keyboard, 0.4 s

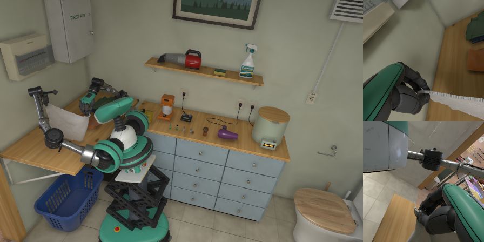R -531 856 1391, -6 98 -16, -35 -18 -92, 0, tips 17 46 121, 20 58 126, 4 53 124, -12 51 122, -28 53 109. L -836 857 1460, -8 98 20, 32 21 -92, 0, tips 16 -44 122, 21 -58 125, 5 -55 124, -13 -53 122, -27 -55 110. Base. Camera 2011, 5 52 85, 99 -10 0

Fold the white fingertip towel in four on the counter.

-
